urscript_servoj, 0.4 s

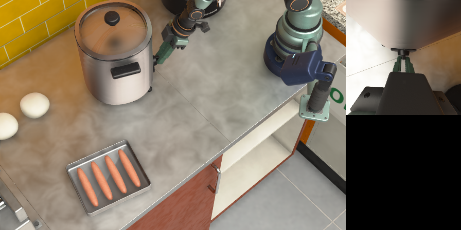R joints -18 22 131 2 -10, 398 131 58, 41 13 -90, 46 -89 7, 10. Camera 152 1174 1471, 10 -51 -85, -98 -21 1
servoj([-0.3184, 0.3856, 2.2790, 0.0314, -0.1721])
rq_move(222)

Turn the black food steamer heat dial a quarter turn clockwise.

servoj([-0.3335, 0.4152, 2.4455, -0.3877, -0.0627])
rq_move(231)
